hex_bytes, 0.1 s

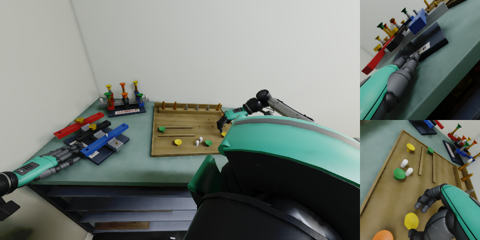R 287 383 475, -1 100 -1, -99 -1 11, 38, tips 15 21 124, 24 73 125, 7 74 125, -10 41 66, -21 39 60. L -383 474 247, 5 95 32, -26 32 -91, 31, tips 55 -104 74, 27 -144 96, 4 -155 100, -18 -145 97, -39 -121 88. Base. Head -55 31. Camera 1302, 7 58 81, 99 -11 0

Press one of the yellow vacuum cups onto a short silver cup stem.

7FE8048497F98017FF9B9800800800800800800800800800800800800800800800800800800800800800B4E800800800807808812800800800800800800800800800800800800800800
